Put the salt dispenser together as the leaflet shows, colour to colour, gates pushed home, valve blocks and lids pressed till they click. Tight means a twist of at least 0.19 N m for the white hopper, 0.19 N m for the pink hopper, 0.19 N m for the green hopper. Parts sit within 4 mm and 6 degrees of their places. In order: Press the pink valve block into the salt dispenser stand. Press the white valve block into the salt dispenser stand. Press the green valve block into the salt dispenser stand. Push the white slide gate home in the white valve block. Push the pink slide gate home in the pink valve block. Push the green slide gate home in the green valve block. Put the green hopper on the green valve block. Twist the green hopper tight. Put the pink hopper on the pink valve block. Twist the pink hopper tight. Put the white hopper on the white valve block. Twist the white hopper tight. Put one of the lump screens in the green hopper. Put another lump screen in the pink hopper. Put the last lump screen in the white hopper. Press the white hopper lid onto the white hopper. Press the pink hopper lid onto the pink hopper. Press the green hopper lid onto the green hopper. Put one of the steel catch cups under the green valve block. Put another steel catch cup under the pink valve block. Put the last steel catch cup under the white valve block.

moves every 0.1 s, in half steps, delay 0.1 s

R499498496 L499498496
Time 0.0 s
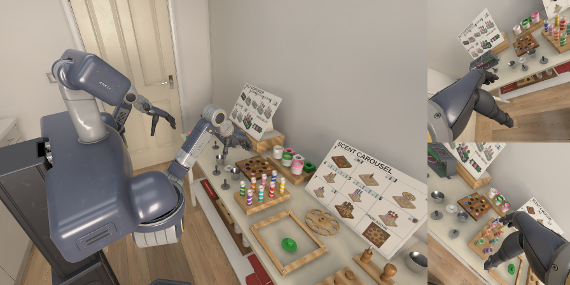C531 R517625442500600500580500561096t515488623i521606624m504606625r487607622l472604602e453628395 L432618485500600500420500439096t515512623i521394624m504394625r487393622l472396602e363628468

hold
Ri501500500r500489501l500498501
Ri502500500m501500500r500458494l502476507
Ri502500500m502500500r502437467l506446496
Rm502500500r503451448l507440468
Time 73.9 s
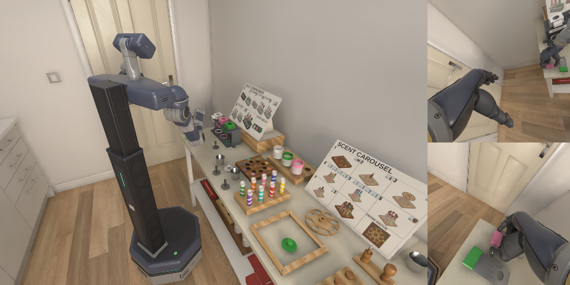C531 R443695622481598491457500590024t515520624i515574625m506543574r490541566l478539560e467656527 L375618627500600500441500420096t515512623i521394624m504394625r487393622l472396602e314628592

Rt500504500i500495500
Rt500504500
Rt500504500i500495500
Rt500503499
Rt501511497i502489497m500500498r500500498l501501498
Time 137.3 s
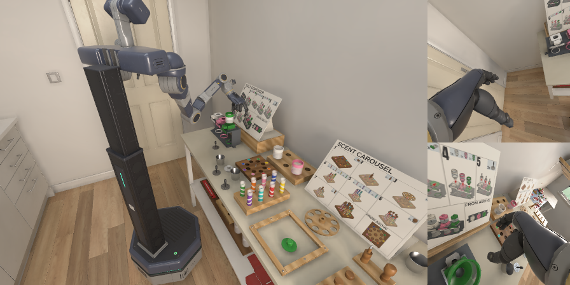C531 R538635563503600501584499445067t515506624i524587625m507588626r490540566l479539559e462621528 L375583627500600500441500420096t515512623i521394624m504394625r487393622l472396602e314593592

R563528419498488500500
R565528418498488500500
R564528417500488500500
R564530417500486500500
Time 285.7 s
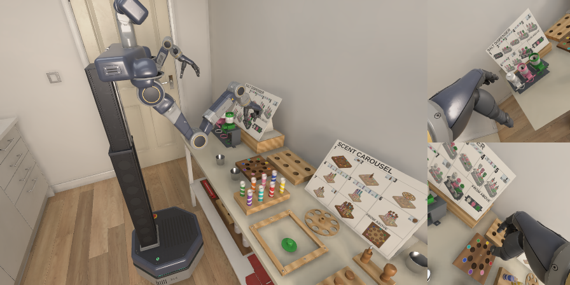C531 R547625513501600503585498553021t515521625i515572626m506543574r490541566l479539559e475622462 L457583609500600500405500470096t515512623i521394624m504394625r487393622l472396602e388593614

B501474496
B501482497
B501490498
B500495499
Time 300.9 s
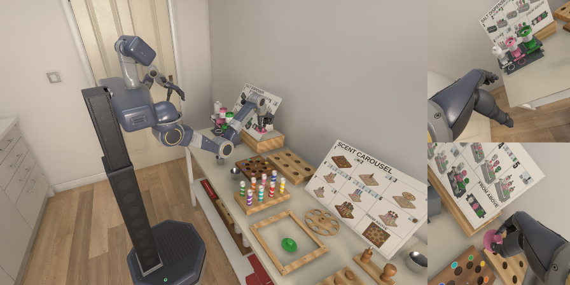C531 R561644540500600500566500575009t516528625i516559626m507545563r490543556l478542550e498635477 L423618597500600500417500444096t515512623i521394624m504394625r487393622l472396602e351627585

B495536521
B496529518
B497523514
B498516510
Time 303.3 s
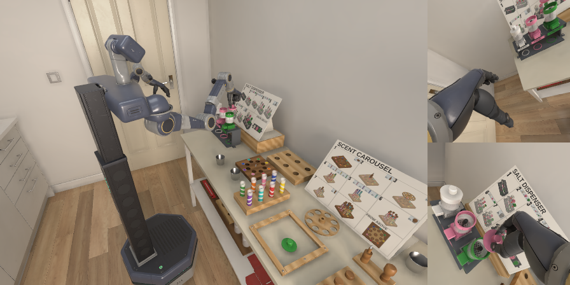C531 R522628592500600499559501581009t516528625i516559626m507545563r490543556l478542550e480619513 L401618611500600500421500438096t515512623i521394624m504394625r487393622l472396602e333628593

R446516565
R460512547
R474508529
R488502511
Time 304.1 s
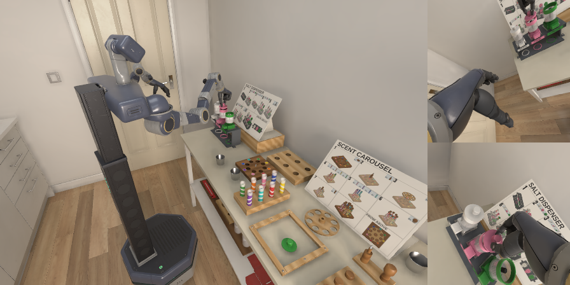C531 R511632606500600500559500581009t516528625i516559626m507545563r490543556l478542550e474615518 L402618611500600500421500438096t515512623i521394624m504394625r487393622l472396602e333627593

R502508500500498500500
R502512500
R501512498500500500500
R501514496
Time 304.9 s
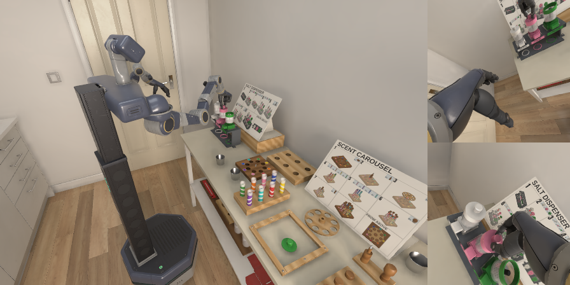C531 R511636607500600501559499581008t516528625i516559625m507545563r490543556l478542550e473617517 L401618611500600500421500438096t515512623i521394624m504394625r487393622l472396602e333627593

hold
hold
hold
R501510496
R501504496
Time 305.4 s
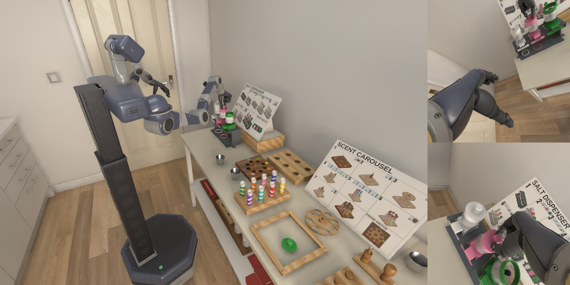C531 R511636607500600500559500581008t516528625i516559625m507545563r490543556l478542550e473617517 L401618611500600500421500438096t515512623i521394624m504394625r487393622l472396602e333628593

R499496496
R499490496
R499488496
R499490496
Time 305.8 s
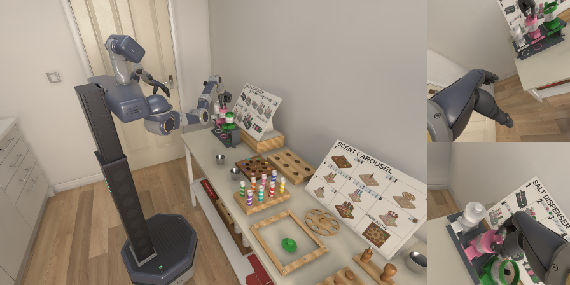C531 R511636607500600499559501581009t516528625i516559625m507545563r490543556l478542550e473616518 L402618611500600500421500438096t515512623i521394624m504394625r487393622l472396602e333627593

hold
hold
Rt501514496i502486495
Rt500505499i500495499
Rt500499500i500501500
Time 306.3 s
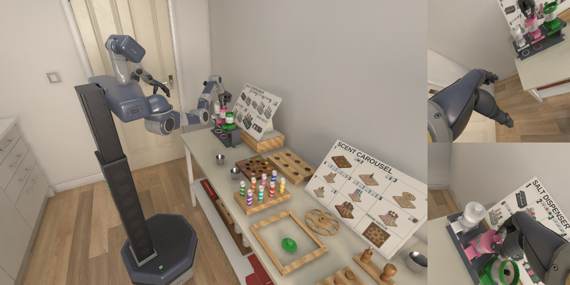C531 R511636607500600499559501581009t516528625i516560626m507545563r490543556l478542550e473616518 L401618611500600500421500438096t515512623i521394624m504394625r487393622l472396602e333627593

Rt500498500i500502500
Rt500497500i500503500
Rt500497500i500504500
Rt500494500i500510500m500500502r500498504l500499503
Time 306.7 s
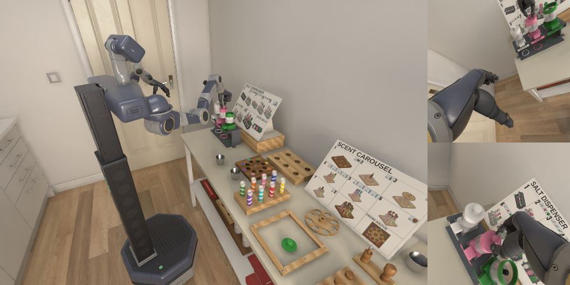C531 R511635607500600500559500581015t516524625i516563626m507545563r490543556l478542550e474616518 L401618611500600500421500438096t515512623i521394624m504394625r487393622l472396602e333627593

Rt499497500i499509500m500499507r500499503
Rt499499499m500500507r500498507l501498506
Rm500500506r500499504l501499503
Rm500500502r500500504
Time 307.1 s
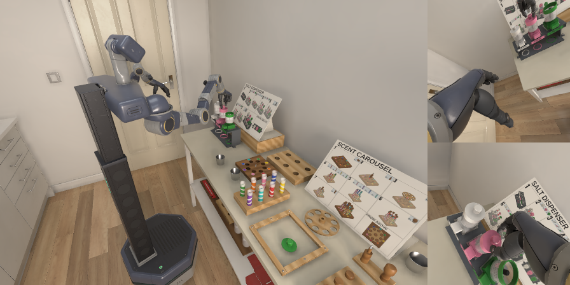C531 R511635607500600500559500581021t515522624i515572626m507544570r490541562l479539556e474616518 L401618611500600500421500438096t515512623i521394624m504394625r487393622l472396602e333628593

Rm500500502r500500502l500500502
R499496496m500500502r500500502
R498482492r500500502
R497468486m500500502r500500502l500500502
R504468464500504500500r500499501
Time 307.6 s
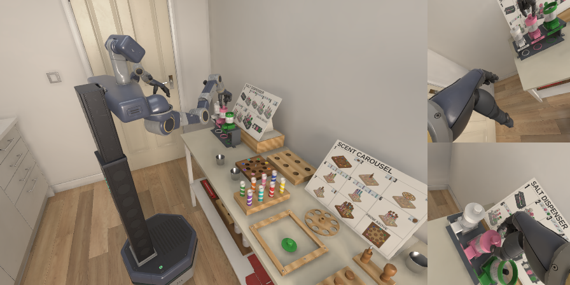C531 R511633606500600500559500581021t515522624i515572626m507544573r490541565l478539558e474615518 L401618611500600500421500438096t515512623i521394624m504394625r487393622l472396602e333627593

R514478437500508500500r500499501
R520498413500512500500
R523514398500514500500l501500500
R524520393498514500500
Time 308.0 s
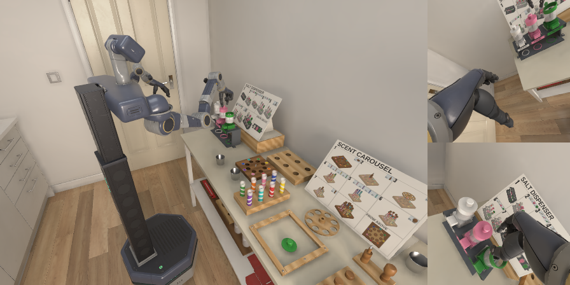C531 R514630592500600500564500577021t515522624i515572626m507544574r490540566l478539559e477627510 L401618611500600500421500438096t515512623i521394624m504394625r487393622l472396602e333627593

R526520393498512500500
R526522393498512500500
R524522393499514502500
R524520393499514502500
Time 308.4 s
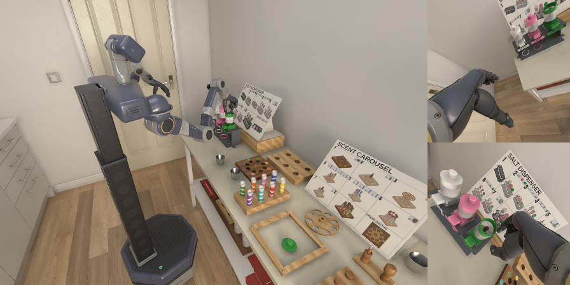C531 R520635569500600500572500570021t515522624i515572626m507544574r490540566l479539559e479639499 L401618611500600500421500438096t515512623i521394624m504394625r487393622l472396602e333628593

R526522393498514500500
R526522393498514500500
R526520393498514500500
R526520393500514500500
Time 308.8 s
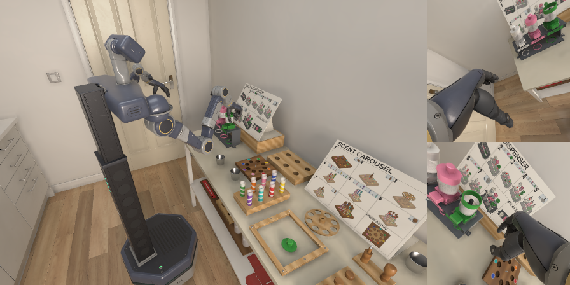C531 R526639546500600500579500562021t515522624i515572626m507544574r490540566l479539559e478649487 L401618611500600500421500438096t515512623i521394624m504394625r487393622l472396602e333628593

R524522395500514500500
R524522395498514500500
R526520395498514500500
R524520395500512500500
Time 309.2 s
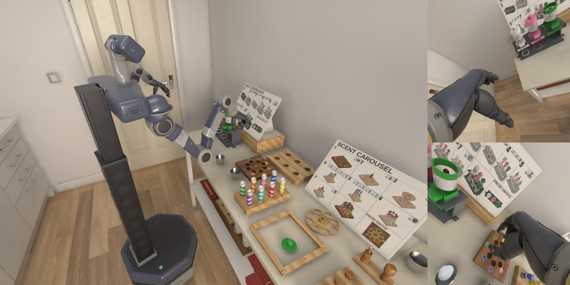C531 R531644523500600500585500553021t515522624i515572626m507544574r490540566l479539559e476655477 L401618611500600500421500438096t515512623i521394624m504394625r487393622l472396602e333628593

R524520395500512500500
R524520395498514500500
R524520395498514500500
R524520395500514500500
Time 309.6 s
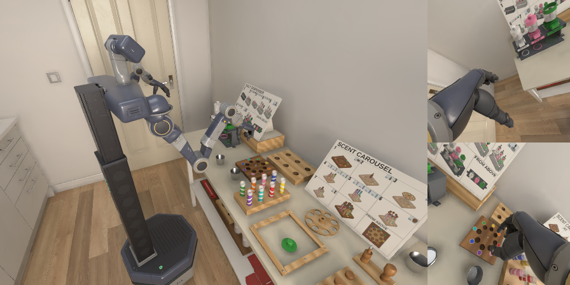C531 R537649500500600500590500544021t515522624i515572626m507544574r490540566l479539559e473659468 L401618611500600500421500438096t515512623i521394624m504394625r487393622l472396602e333628593

R524520395500514500500
R524520395500514500500
R524520395500514500500
R524520395500514500500
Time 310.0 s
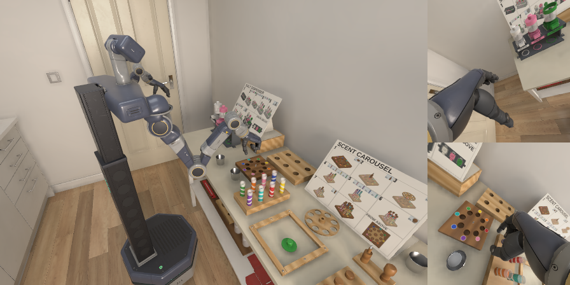C531 R543653477500600500594500534021t515522624i515572626m507544574r490540566l479539559e471661462 L402618611500600500421500438096t515512623i521394624m504394625r487393622l472396602e333628593

R524520395500514500500
R524520395500514500500
R524520395498514500500
R524520395498514499500
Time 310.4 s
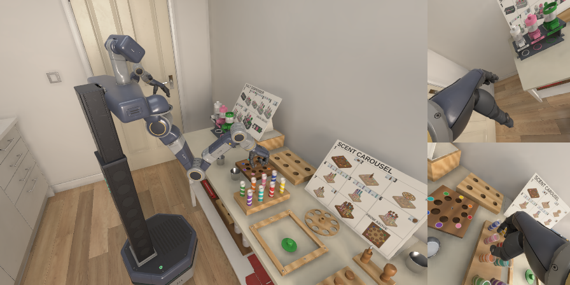C531 R549658454499600501597501524021t515522624i515572626m507544574r490540566l479539559e473660456 L402618611500600500421500438096t515512623i521394624m504394625r487393622l472396602e333628593

R524520395500514498500
R523522398500514500500
R523522398500514500500e514488466
R523530400500514498500
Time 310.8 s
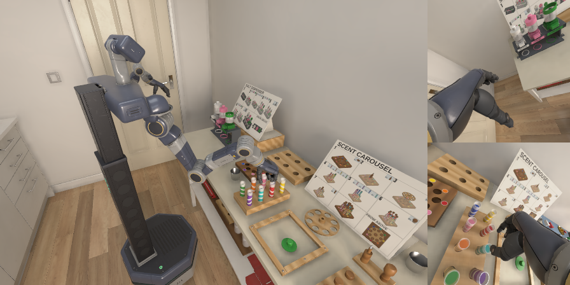C531 R555663431499600501599501513021t515522624i515572626m507544574r490540566l479539559e476658450 L402618611500600500421500438096t515512623i521394624m504394625r487393622l472396602e333628593

R523536400500512498500
R522542404498512500500
R521546407498514499500
R521548407500514498500
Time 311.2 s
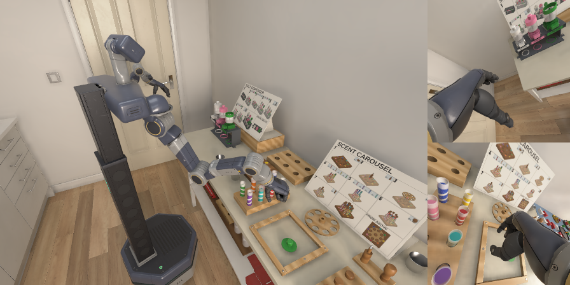C531 R560672409499600501600501503021t515522624i515572626m507544574r490540566l479539559e480655443 L402618611500600500421500438096t515512623i521394624m504394625r487393622l472396602e333628593

R521546407500512498500
R521544407498512499500
R520542411498512499500
R517534432500510498500
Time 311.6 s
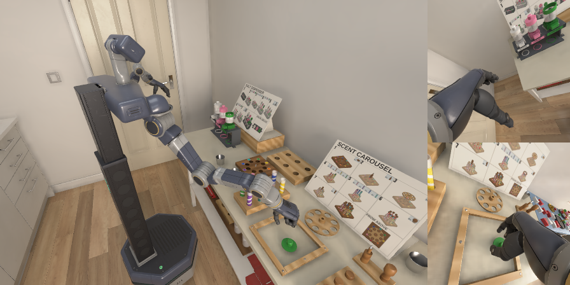C531 R565682388499600501600501494021t515522624i515572626m507544574r490540566l479539559e484649434 L402618611500600500421500438096t515512623i521394624m504394625r487393622l472396602e333628593

R510522456500506498500
R504508481498504499500
R501500496
hold
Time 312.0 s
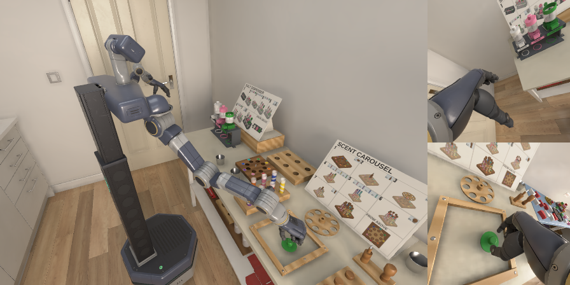C531 R567687380500600501599500489021t515522624i515572626m507544574r490540566l479539559e485646431 L402618611500600500421500438096t515512623i521394624m504394625r487393622l472396602e333628593

hold
hold
hold
R496498501
R497498503
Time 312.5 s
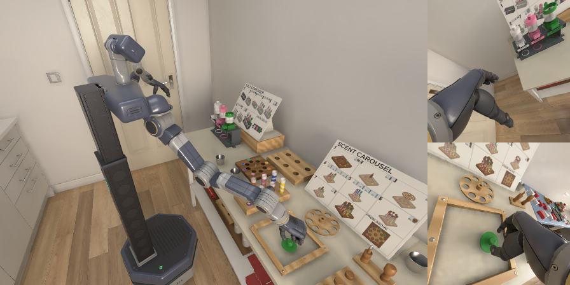C531 R568687380500600500599500489021t515522624i515572626m507544574r490540566l479539559e485646431 L402618611500600500421500438096t515512623i521394624m504394625r487393622l472396602e333628593

hold
hold
hold
R498514499
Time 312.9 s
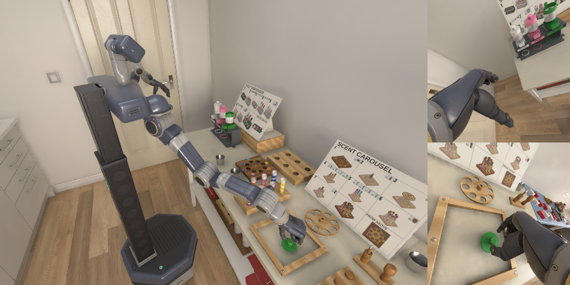C531 R567686381500600500599500489021t515522624i515572626m507544574r490540566l479539559e485647431 L402618611500600500421500438096t515512623i521394624m504394625r487393622l472396602e333628593

R500528498
R500532500
R498526500
R498516499500500500500
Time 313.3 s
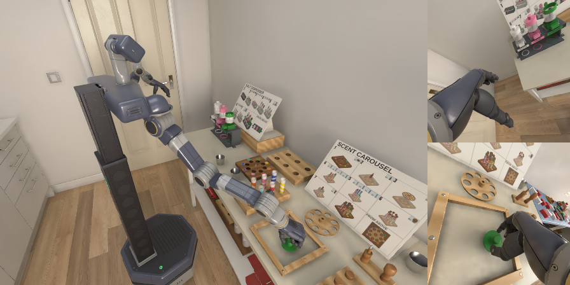C531 R568693380500600500599500489021t515522624i515572626m507544574r490540566l479539559e485647431 L402618611500600500421500438096t515512623i521394624m504394625r487393622l472396602e333628593

R498504499
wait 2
Rt499503500i500494499
Ri500493499
Rt499504500i500498499
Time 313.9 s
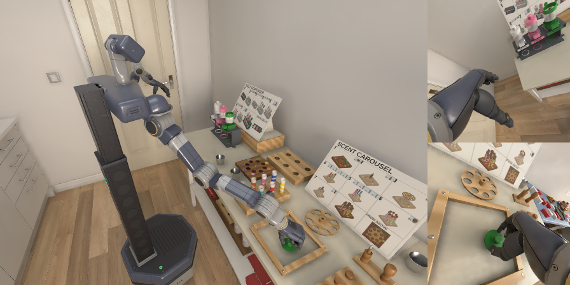C531 R568693380500600500599500489021t515522624i515572626m507544574r490540566l479539559e485647431 L402618611500600500421500438096t515512623i521394624m504394625r487393622l472396602e333628593

Rt500504500
Rt500504500
Rt500504500i501500500
Rt500505500
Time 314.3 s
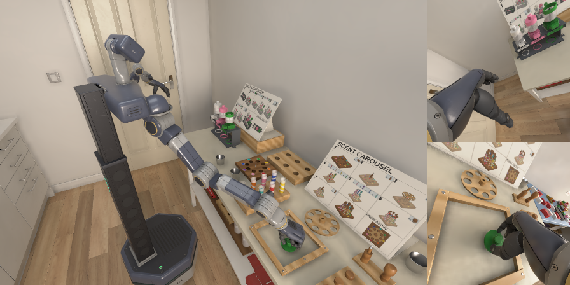C531 R568693380500600500599500489019t515524624i515572625m507544574r490540566l479539559e485647431 L401618611500600500421500438096t515512623i521394624m504394625r487393622l472396602e333628593

Rt500505500i500501500
Rt500505500
Rt500502499i500498500
Rt501506498i501492499m500499498r500500498l500500499
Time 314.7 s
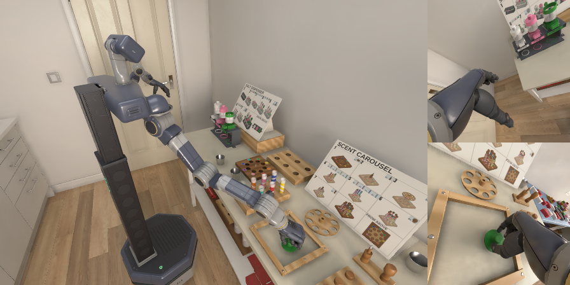C531 R568693380500600500599500489016t515528625i515573625m507544574r490540566l479539559e485647431 L402618611500600500421500438096t515512623i521394624m504394625r487393622l472396602e333628593

Rm500500497r500500497l500500498
R496500501m500500497r500500497l500500497
R497484503m500500497r500500497
R497464511500498500500t500505499i500495499r500501498
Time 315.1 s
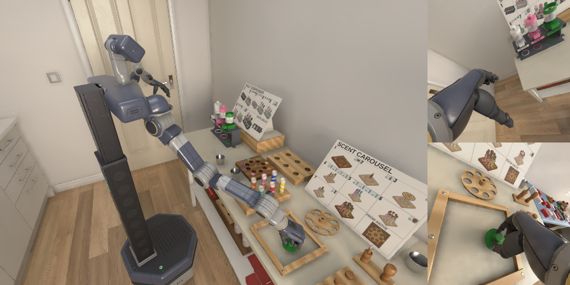C531 R567692381500600500599500490008t516532623i516567625m507544571r490540563l479539557e485647431 L402618611500600500421500438096t515512623i521394624m504394625r487393622l472396602e333628593

R491446539500496500500t500505499i500495499m500500498r500501498l500501498
R482440570500492500500t500506499i500494499m500500498r500501498
R479436585500490500500t501508498i501493498m500500497r500501498l500501498
R478436590502490500500t501509498i501491498r500501498
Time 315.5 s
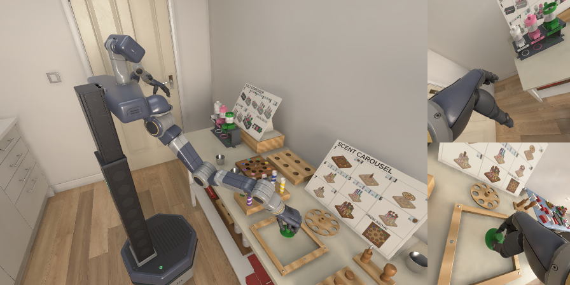C531 R565680394500600500600500495007t516533623i515566624m507544568r490541560l478541554e482652439 L402618611500600500421500438096t515512623i521394624m504394625r487393622l472396602e333627593

R478438590502490501500t501510497i502490497m500501498r500501498l500500498
R478438588500490502500t501511497i502489497m500501498
R478438588500490502500t501512496i502488496r499501498l500501499
R478440590502490501500t501514496i501487496m500500498l500501499
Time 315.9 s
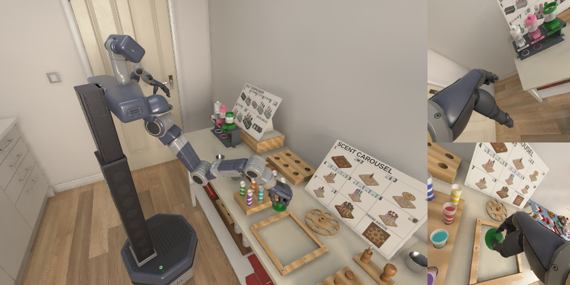C531 R560666413500600499600500502006t516534623i516565624m507545565r490542558l478541553e480655446 L402618611500600500421500438096t515512623i521394624m504394625r487393622l472396602e333627593

R477444592502488500500r500501498
R478450596500488500500
R477462600500488502500
R475474603502488501500
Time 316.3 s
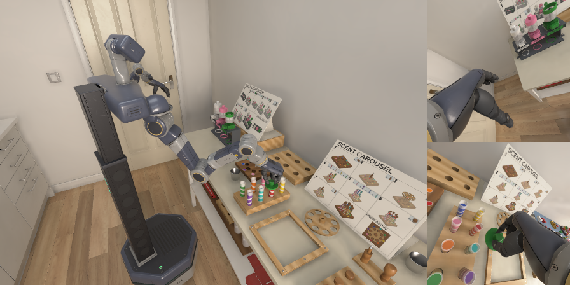C531 R555655435500600499599500511006t516534624i515565624m507545564r490543556l478542552e479657452 L402618611500600500421500438096t515512623i521394624m504394625r487393622l472396602e333628593

R475478603502488501500
R474478605500488502500
R474480605500488500500
R475480603502488500500
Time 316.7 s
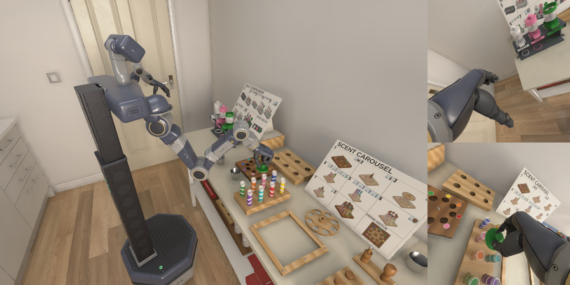C531 R549651458500600499598500520006t516534624i515565624m507545564r490543556l478542552e476658458 L402618611500600500421500438096t515512623i521394624m504394625r487393622l472396602e333628593

R475480603502488501500
R475480603500490500500
R475480603500490500500
R475480603502488501500
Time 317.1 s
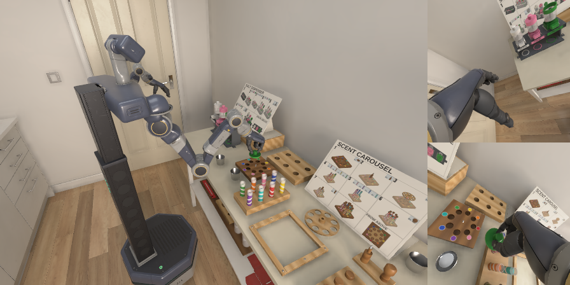C531 R544647482500600500596500528006t516534624i515565624m507545564r490543556l478542552e476658465 L402618611500600500421500438096t515512623i521394624m504394625r487393622l472396602e333628593

R475480603502488501500
R475480603500488500500
R475480603500488500500
R475480603502488500500
